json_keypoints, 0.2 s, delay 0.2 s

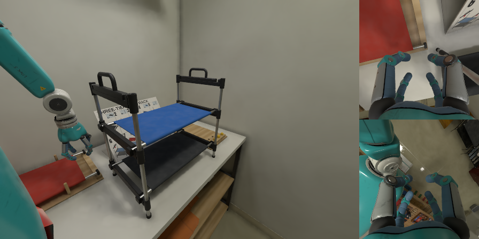R -81 -306 771, -1 -19 -98, -100 0 1, 40, tips 0 -27 123, 27 0 123, 0 27 123, -27 0 123. L 200 649 172, 7 9 -99, 85 52 11, 50, tips 0 32 123, 32 0 123, 0 -32 123, -31 0 123. Base. Head 43 23. Camera 143 63 497, 67 63 -39, 68 -73 0
{"right": {"points": [-80.2, -283.2, 888.8, -51.2, -306.1, 770.8, -111.4, -306.2, 771.4], "thumb": [0.0, -27.0, 123.3], "index": [26.6, 0.0, 122.7], "middle": [0.0, 26.6, 122.7], "ring": [-26.6, 0.0, 122.7]}, "left": {"points": [191.2, 638.2, 291.0, 229.2, 667.5, 175.6, 170.0, 631.0, 168.0], "thumb": [0.0, 31.8, 123.1], "index": [31.9, 0.0, 123.2], "middle": [0.0, -31.6, 123.0], "ring": [-31.5, 0.0, 123.0]}, "base": [0.0, 0.0, 0.000], "head": [0.749, 0.401]}

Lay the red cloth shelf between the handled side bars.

{"right": {"points": [-80.0, -282.8, 889.1, -51.0, -305.9, 771.0, -111.3, -305.9, 771.6], "index": [26.9, 0.0, 122.8], "middle": [0.0, 26.9, 122.8], "ring": [-26.9, 0.0, 122.8]}, "left": {"points": [198.8, 648.8, 222.8, 241.2, 689.4, 112.5, 190.9, 643.2, 98.2], "index": [32.0, 0.0, 123.6], "middle": [0.0, -31.9, 123.5], "ring": [-31.4, 0.0, 123.5]}, "base": [-0.2, 0.0, 0.000], "head": [0.746, 0.401]}
